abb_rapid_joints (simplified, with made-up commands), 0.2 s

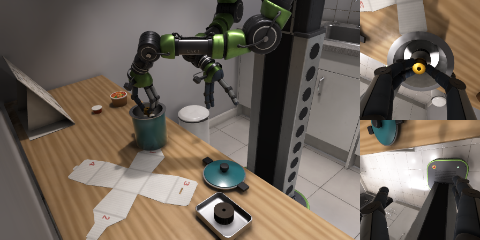R joints -20 -28 110 66 -69 91, 258 4 952, -1 42 -91, 1 -91 -42, 126, tips 0 -75 145, 12 73 147, -12 74 147. L joints -37 20 74 19 -64 146, 505 -130 971, -4 9 -100, 38 -92 -10, 18, tips 0 18 145, 12 -18 146, -12 -17 146. Torso joints 815. Base. Camera 908 677 1440, -48 -71 -51, -80 59 -7
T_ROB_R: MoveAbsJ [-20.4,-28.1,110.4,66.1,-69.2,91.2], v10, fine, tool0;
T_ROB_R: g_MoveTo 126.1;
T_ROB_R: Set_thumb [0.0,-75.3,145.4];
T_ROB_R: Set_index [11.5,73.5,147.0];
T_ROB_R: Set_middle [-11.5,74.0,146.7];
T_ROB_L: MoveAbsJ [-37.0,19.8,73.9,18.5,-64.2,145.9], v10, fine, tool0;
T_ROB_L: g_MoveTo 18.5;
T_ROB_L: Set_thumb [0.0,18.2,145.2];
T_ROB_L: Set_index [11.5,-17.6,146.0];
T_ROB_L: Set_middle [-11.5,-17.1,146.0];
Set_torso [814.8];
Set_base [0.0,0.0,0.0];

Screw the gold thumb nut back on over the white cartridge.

T_ROB_R: Set_thumb [0.0,-74.8,145.9];
T_ROB_R: Set_index [11.5,73.9,146.9];
T_ROB_R: Set_middle [-11.5,73.9,146.2];
T_ROB_L: MoveAbsJ [-37.0,19.8,73.4,18.6,-63.6,145.8], v20, fine, tool0;
T_ROB_L: g_MoveTo 3.3;
T_ROB_L: Set_thumb [0.0,6.7,141.4];
T_ROB_L: Set_index [11.5,-9.3,143.5];
T_ROB_L: Set_middle [-11.5,-8.2,143.0];
Set_base [0.1,0.0,0.0];
